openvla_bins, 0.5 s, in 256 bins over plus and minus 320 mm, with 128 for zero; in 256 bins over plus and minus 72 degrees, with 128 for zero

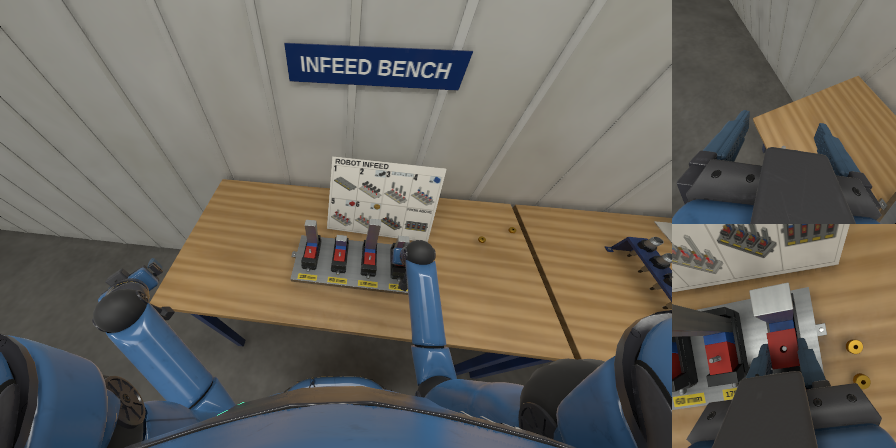R 231 125 861, 6 21 98, 99 10 -8, 38. L -517 137 632, -56 -9 82, 68 -61 40, 94. Base. Camera 851, 0 -61 -80

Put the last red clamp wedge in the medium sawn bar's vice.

128 131 132 128 128 128 0 128 128 128 128 128 128 255 128 128 128
